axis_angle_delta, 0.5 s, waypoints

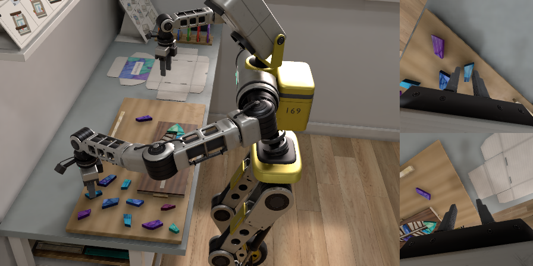R 390 -401 170, 0 0 -100, -28 -96 0, 45. L 561 219 56, 0 1 -100, 43 -90 -1, 28. Base. Camera 180 1257 1097, 3 -80 -60, -100 -6 3

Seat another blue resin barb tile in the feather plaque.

right position: 0.0 0.0 0.0; rotation: -0.43 -0.06 -0.90 0.4
left position: 0.2 -0.3 -1.6
base: 0.0 0.0 0.0
